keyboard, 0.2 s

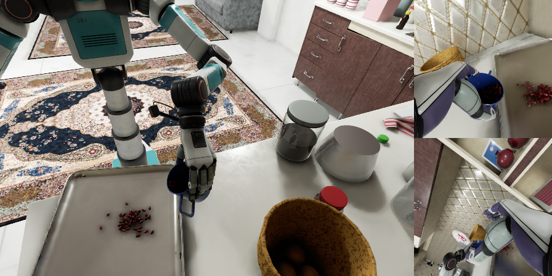R -437 290 386, 99 -11 11, 12 4 -99, 93, tips 15 -10 122, 21 103 119, 4 105 123, -13 105 119, -28 101 98. L -35 481 337, -22 95 -22, -47 10 88, 74, tips 16 -5 123, 21 -97 121, 4 -90 123, -13 -87 119, -28 -88 105. Camera 595, 3 69 72, 100 -4 0

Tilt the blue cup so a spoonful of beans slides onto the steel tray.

R> a2 s2 L> d18 r3 w9 k2 q6 j5 x15
